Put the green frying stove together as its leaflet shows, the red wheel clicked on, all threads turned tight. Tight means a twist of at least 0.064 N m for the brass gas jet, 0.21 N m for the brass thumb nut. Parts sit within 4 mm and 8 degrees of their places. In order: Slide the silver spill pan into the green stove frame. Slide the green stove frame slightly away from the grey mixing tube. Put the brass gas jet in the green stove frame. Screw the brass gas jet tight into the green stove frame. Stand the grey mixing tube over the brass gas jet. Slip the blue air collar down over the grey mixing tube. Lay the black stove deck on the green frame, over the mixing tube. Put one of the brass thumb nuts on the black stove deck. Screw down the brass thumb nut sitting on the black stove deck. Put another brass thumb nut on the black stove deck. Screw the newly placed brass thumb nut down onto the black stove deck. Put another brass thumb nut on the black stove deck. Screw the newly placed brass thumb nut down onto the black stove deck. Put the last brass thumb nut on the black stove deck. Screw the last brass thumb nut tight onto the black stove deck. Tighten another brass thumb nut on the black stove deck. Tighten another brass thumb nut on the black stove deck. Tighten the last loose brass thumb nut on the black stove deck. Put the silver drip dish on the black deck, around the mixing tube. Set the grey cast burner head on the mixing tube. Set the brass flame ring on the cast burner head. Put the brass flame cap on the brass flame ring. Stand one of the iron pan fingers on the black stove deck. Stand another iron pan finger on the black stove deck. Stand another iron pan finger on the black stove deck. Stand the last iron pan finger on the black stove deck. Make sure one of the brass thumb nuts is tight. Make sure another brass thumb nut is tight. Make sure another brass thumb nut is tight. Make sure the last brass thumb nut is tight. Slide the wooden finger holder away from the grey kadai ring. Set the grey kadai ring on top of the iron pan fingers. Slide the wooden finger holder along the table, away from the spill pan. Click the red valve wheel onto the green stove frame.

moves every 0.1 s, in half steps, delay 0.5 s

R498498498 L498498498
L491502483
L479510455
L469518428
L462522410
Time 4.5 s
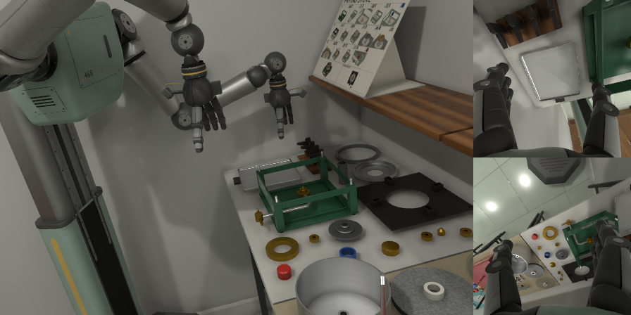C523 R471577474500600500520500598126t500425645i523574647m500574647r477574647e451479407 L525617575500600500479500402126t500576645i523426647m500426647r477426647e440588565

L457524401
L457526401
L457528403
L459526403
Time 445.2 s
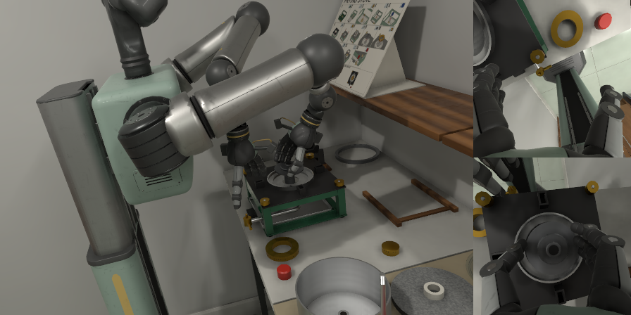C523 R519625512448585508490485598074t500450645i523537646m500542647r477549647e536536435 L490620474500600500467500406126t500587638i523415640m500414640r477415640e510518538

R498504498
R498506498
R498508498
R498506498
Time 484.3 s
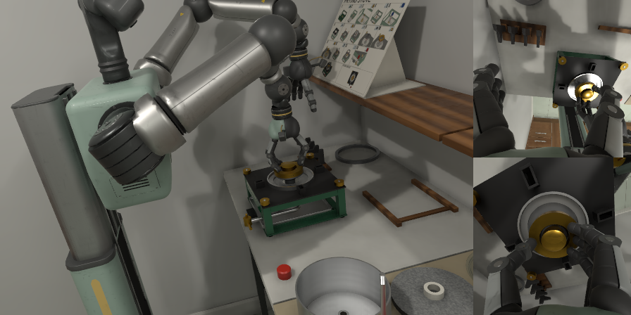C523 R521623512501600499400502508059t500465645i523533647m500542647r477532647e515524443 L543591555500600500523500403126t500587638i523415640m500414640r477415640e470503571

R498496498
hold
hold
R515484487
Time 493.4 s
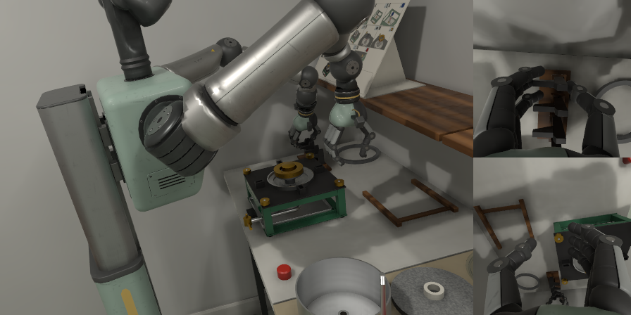C523 R560608478500600500401500487051t500465645i523533646m500534647r477533647e542510409 L546644601493591540598500518050t500530645i523480645m500462647r477479645e486542572

Lt500487497m500519497
L498496498t500494499m500509499
Lt500501500m500500501
Li500499500m500499500r500499500
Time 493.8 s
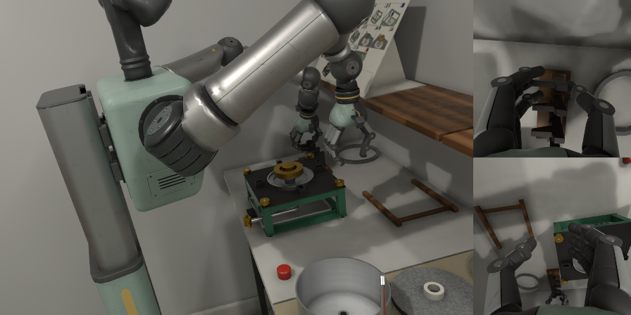C523 R560608478500600500401500487051t500465645i523533646m500534647r477533647e542510409 L547644597493591540598500518050t500530645i523480645m500462647r477479645e487542571

Lt500501500
Lt500501500i500498500m500500499r500498500
Lt500502500i500497500m500499500r500497500
Lt500506500i500492501m500495500r500492501
Lt500510500i500485501m500492499r500485501
Li500483501m500492499r500484501
Lm500496499
Lr500493501
Lm500502500
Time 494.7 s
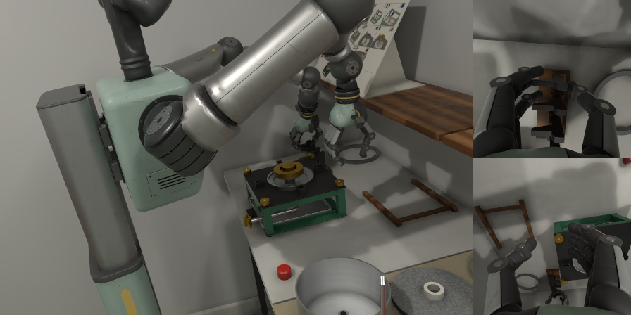C523 R560608478500600500401500487051t500465645i523533646m500534647r477533647e542510409 L547644597493591540598500517056t500533645i523478645m500460648r477477645e487542571

L496496498i500498500r500498500
L492494497m500503500
L492486497m500503500
L494478498m500504500
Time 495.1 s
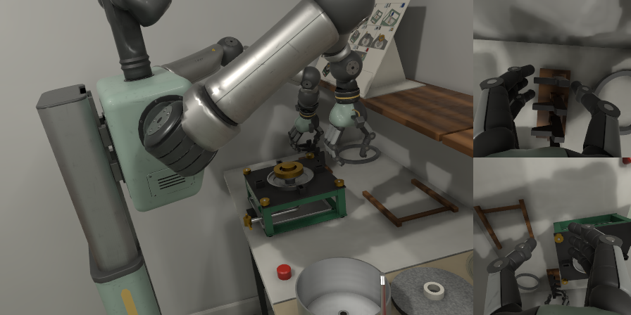C523 R560608478500600500401500487051t500465645i523533646m500534647r477533647e542510409 L547644597493591540598500517071t500541645i523462646m500452647r477462646e487542571

L496468500
L498462500m500503500
L498472498
Lm500502500
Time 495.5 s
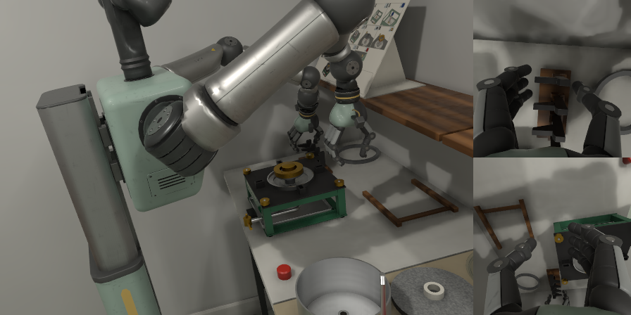C523 R560608478500600500401500487051t500465645i523533646m500534647r477533647e542510409 L546643597493591540598500517070t500542645i523460646m500454647r477459646e486541572

L498496498
hold
hold
L494496498496518504500t500498500i500502500m500502500r500502500
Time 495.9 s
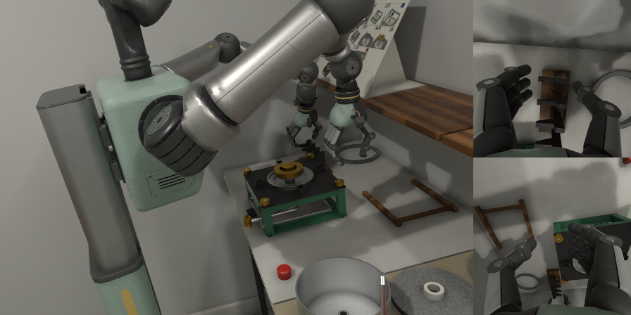C523 R560608478500600500401500487051t500465645i523533646m500534647r477533647e542510409 L546637597493592540598500517067t500542645i523459646m500458647r477459646e485537572

L492494499491534509500t500495500i500505500m500505500r500505500
L490494501489542509500t500491500i500509500m500508500r500509500
L492494501489544511500t500489500i500511500m500511500r500511500
L494496498489546513500t500488500i500512500m500512500r500512500
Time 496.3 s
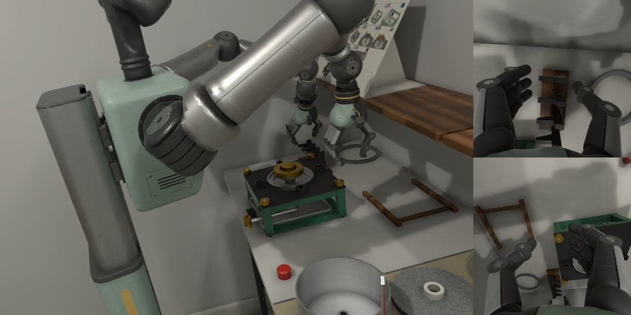C523 R560608478500600500401500487051t500465645i523533646m500534647r477533647e542510409 L546636597493591540598500517066t500542645i523459646m500459647r477459646e485537572

L498494498489548513500t500488500i500512500m500512500r500512500e489502511
L500494500491550513500t500488500i500512500m500512500r500512500
L500496502491554513500t500497499i500501500m500502499r500501500
L500494500491556511500t500492498i500503499m500504499r500504499e491508511
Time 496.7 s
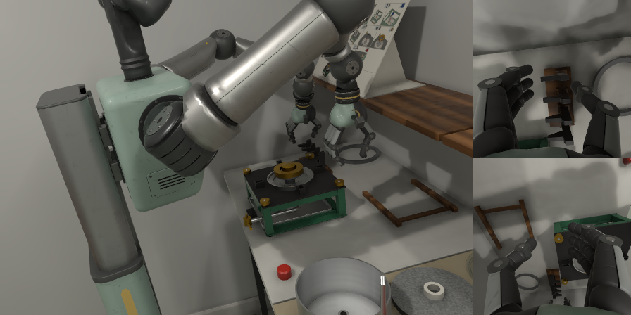C523 R560608478500600500401500487051t500465645i523533646m500534647r477533647e542510409 L544635597497594535599506492056t500537645i523465646m500464647r477465646e480534576

L500494500491560511500t500498500i500501500m500502500r500502500
L498498504489562509500t500496500i500504500m500504500r500504500e487516517
L498500506488564507500r500503501
L497504508488562505500t500497500i500501500r500501500e485522519
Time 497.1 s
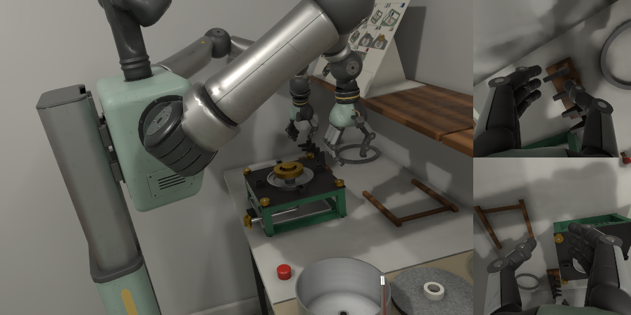C523 R560608478500600500401500487051t500465645i523533646m500534647r477533647e542510409 L544635597499596528588514455029t500525645i523478646m500478647r477478647e477533578

L500506506490558503500t500490497i500504499m500505499r500505499e489522515
L498514504490546503500t500501500i500499500m500499500r500501500
L498518502492534501500t500496499i500502500m500502500r500503499
L498510500496518500500t500503502i500500501m500499501r500499501
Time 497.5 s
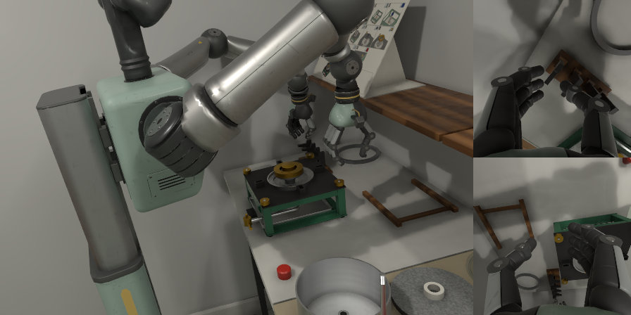C523 R560608478500600500401500487051t500465645i523533646m500534647r477533647e542510409 L545634598503598519558514420023t500521644i523480646m500480646r477480646e473535582

hold
hold
hold
L500512496t500501500
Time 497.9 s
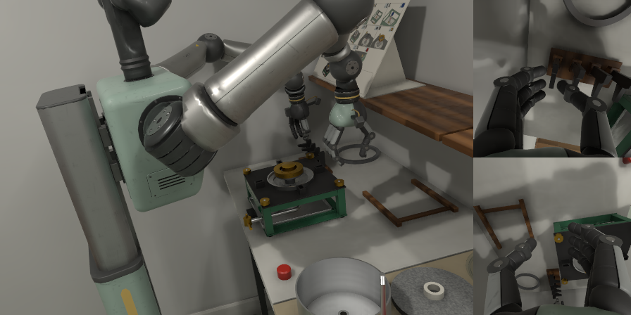C523 R560608478500600500401500487051t500465645i523533646m500534647r477533647e542510409 L545637599507599509522508403017t500517643i523482646m500482646r477483646e470538585

L500526498
L500528498
L500522498
L498512498
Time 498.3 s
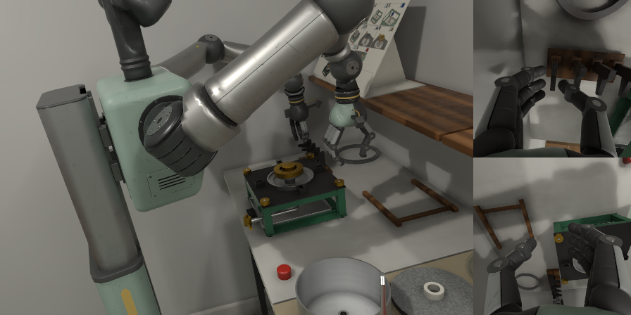C523 R560608478500600500401500487051t500465645i523533646m500534647r477533647e542510409 L545638599507599508517507402020t500519645i523482647m500482647r477482647e470538585

hold
hold
hold
Lt500498500i500502500m500502500r500503500
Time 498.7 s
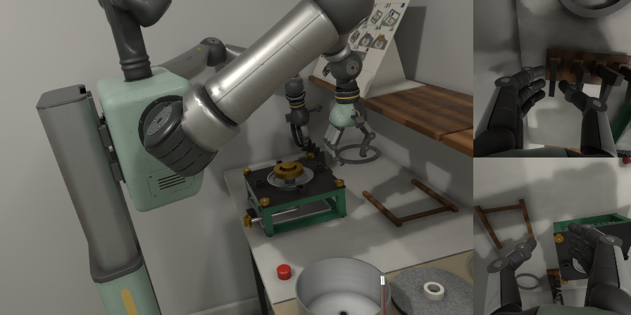C523 R560608478500600500401500487051t500465645i523533646m500534647r477533647e542510409 L545644599507599508517507402020t500520645i523482647m500482647r477482647e472541585

Lt500495500i500505500m500506500r500506500
Li500505500
Lt500495500i500505500m500506500r500506500
Lt500495500i500506500m500506500r500506500
Lt500495500i500505500m500506500r500506500
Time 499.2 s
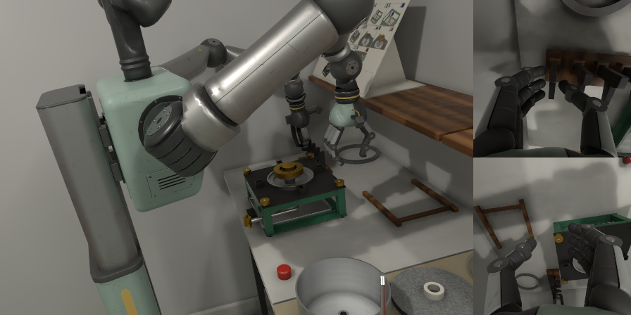C523 R560608478500600500401500487051t500465645i523533646m500534647r477533647e542510409 L545645599507599508517507402020t500520645i523482647m500482647r477482647e472542585

Lt500499500i500506500m500506500r500507500
Lt500494497i500503498m500503498r500504498
Lt500485493i500507496m500507496r500507496
Lt500476487i500510494m500510494r500510494
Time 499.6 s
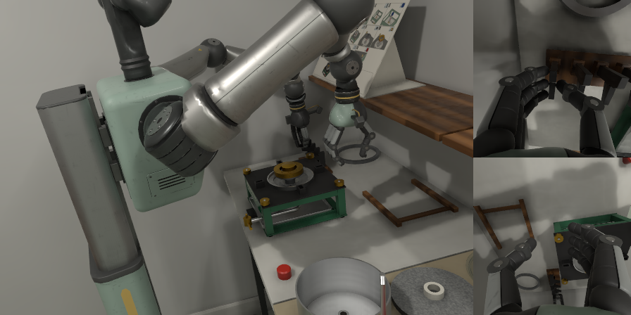C523 R560608478500600500401500487051t500465645i523533646m500534647r477533647e542510409 L545645599507599508517507402008t500515645i523488647m500488647r477489647e472542585

Lt500475487i500511495m500512495r500512494
Li500512495m500512495
hold
Lt500477488
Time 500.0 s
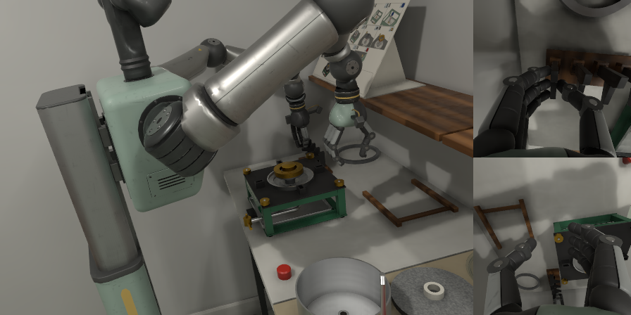C523 R560608478500600500401500487051t500465645i523533646m500534647r477533647e542510409 L545644599507599508517507402006t500515646i523490647m500491647r477492648e472542585

hold
L498490498
L498464498
L497434492502496500500
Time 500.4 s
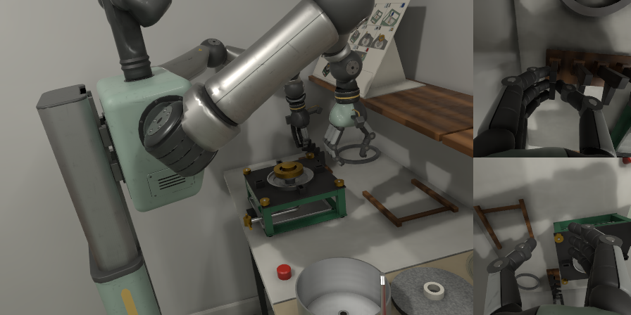C523 R560608478500600500401500487051t500465645i523533646m500534647r477533647e542510409 L545645599507599508517507402004t500513644i523490646m500491647r477491647e472542585

L488418471510478499500
L480420445518458499500
L479432431514456499500
L483446427508460497500
L489454419500460496500e514462475
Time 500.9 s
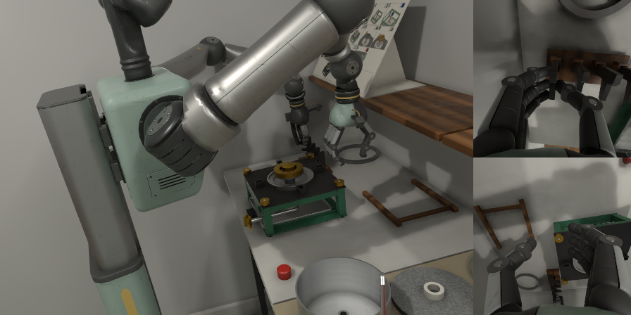C523 R560608478500600500401500487051t500465645i523533646m500534647r477533647e542510409 L545638599507599509518507402004t500513644i523490646m500491647r477491647e470538585

L494454410492456495500e516458471
L498452406486448495500e518458467
L498452408482440495500e516458465
L484452413486432497500e508460469
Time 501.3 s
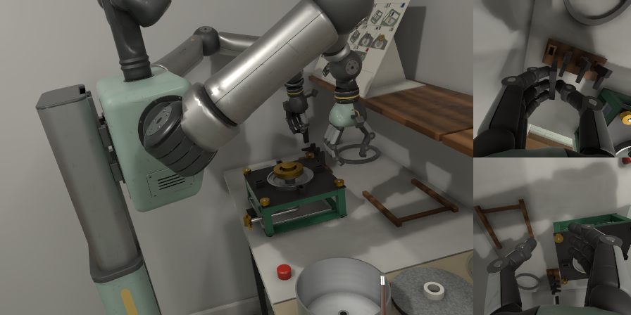C523 R560608478500600500401500487051t500465645i523533646m500534647r477533647e542510409 L541623586504598520547515413004t500513644i523490646m500491647r477491647e469530583

L463458424492428501500e497462478
L437468432496430502500e485460485
L420480439500436502500e476466496
L408494446502438502500e472472502
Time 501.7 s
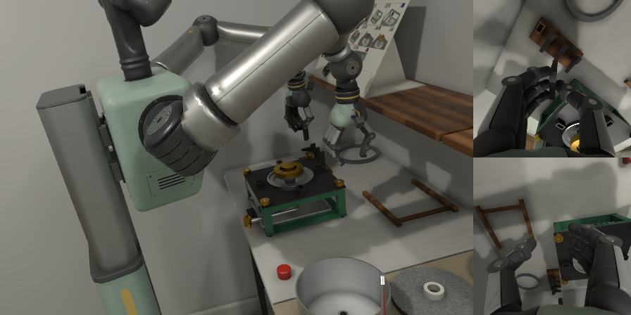C523 R560608478500600500401500487051t500465645i523533646m500534647r477533647e542510409 L541613566502599512577506437004t500513644i523490646m500491647r477491647e472520577

L411508454502442502500e475488510
L434526470500454502500e489510515
L461536487498468502500
L484526495498482502500
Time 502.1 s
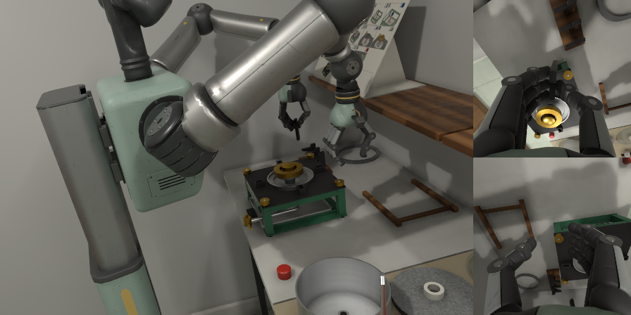C523 R560608478500600500401500487051t500465645i523533646m500534647r477533647e542510409 L529606550496600508598505483004t500513644i523490646m500491647r477491647e468511574

hold
L498498496
hold
hold
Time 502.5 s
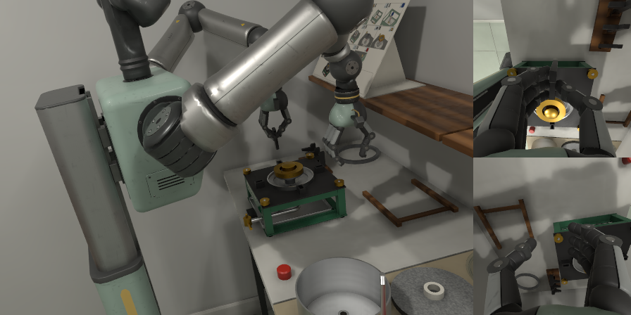C523 R560608478500600500401500487051t500465645i523533646m500534647r477533647e542510409 L515611543492599507598506518004t500513644i523490646m500491647r477491647e464511577

hold
L500500500
hold
hold
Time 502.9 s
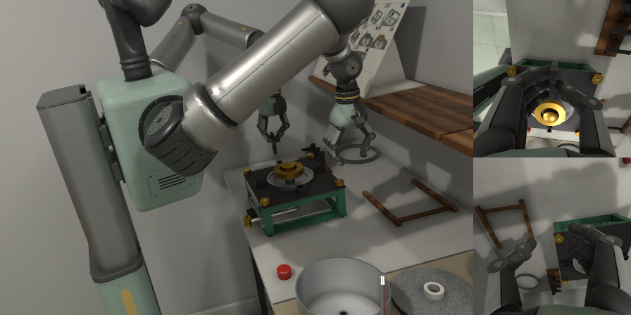C523 R560608478500600500401500487051t500465645i523533646m500534647r477533647e542510409 L514613543492599507598507521004t500513644i523490646m500491647r477491647e464512577

L498498500
hold
hold
L503500478492500501500
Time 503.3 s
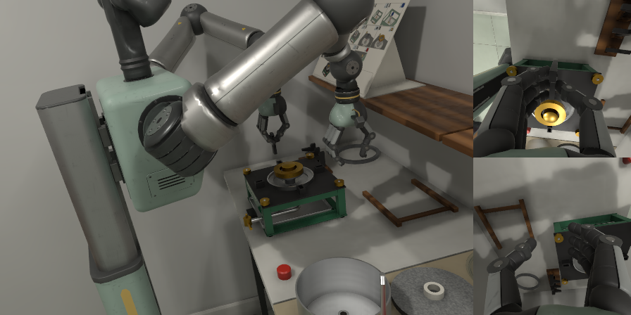C523 R560608478500600500401500487051t500465645i523533646m500534647r477533647e542510409 L515613543492599507598507520004t500513644i523490646m500491647r477491647e464512577

L507502455482500499500
L509502451478500499500
L507502459480500499500
L504500476488500501500
L499500490496500500500
hold
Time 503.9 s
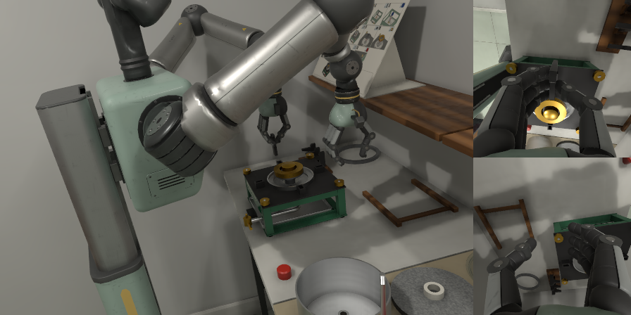C523 R560608478500600500401500487051t500465645i523533646m500534647r477533647e542510409 L516613539492600500598508520004t500513644i523490646m500491647r477491647e464514578

hold
hold
L498498500
L498500500
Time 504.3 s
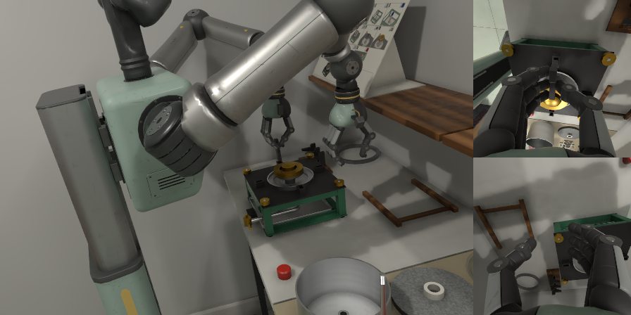C523 R560608478500600500401500487051t500465645i523533646m500534647r477533647e542510409 L517614533492599490598510519004t500513644i523490646m500491647r477491647e465517580

L498504498
L498506498
L496504502
L496502504
L496500506
L496500504
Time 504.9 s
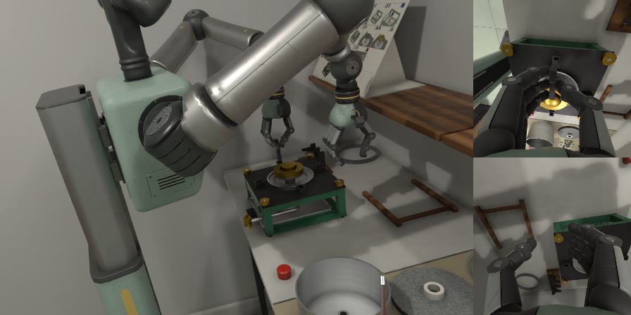C523 R560608478500600500401500487051t500465645i523533646m500534647r477533647e542510409 L517615533492599490598510519004t500513644i523490646m500491647r477491647e465517580

L496498504
L496498504
L498498496
hold
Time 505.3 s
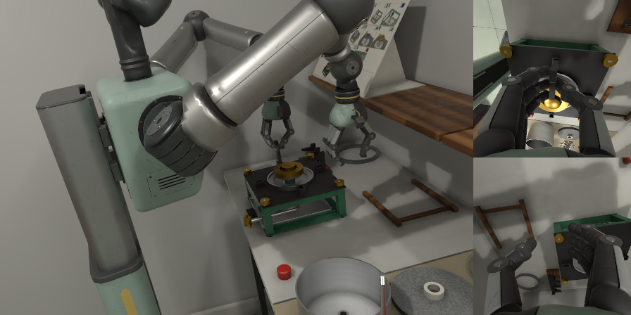C523 R560608478500600500401500487051t500465645i523533646m500534647r477533647e542510409 L517616534492599490598510519004t500512644i523490646m500491647r477491647e464518581

hold
hold
hold
hold
